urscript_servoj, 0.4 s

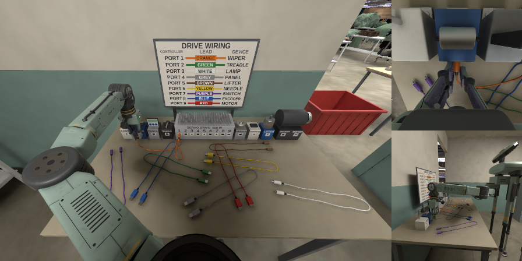R joints -63 97 88 67 -95 -94 -4, 784 309 56, 2 0 -100, 0 -100 0, 12. Torso joints 605. Base. Head 0 40. Camera 240 0 545, 77 0 -64, 0 -100 0
servoj([-1.0975, 1.6909, 1.5314, 1.1691, -1.6655, -1.6360, -0.0744])
rq_move(229)
set_torso([0.605])
set_base([0.000, 0.000, 0.0000])
set_head([0.0004, 0.6966])

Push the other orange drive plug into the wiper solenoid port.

servoj([-1.0562, 1.6832, 1.5312, 1.1065, -1.6513, -1.6208, -0.0496])
rq_move(255)
set_base([0.000, 0.000, 0.0002])
